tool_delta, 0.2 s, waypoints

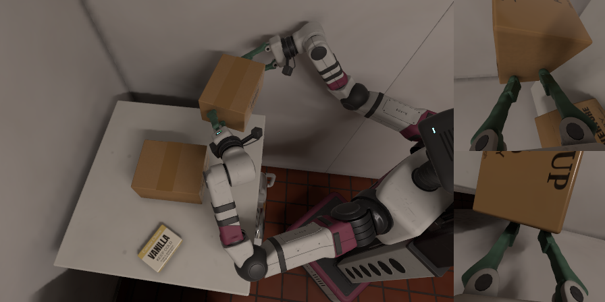R 52 675 656, -89 44 -9, -45 -87 18, 36. L -47 676 445, -30 34 89, 47 87 -18, 36. Camera 1700, -2 89 46, 100 3 0

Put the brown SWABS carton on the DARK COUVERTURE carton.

R515501505500506501500 L497498499500502501500
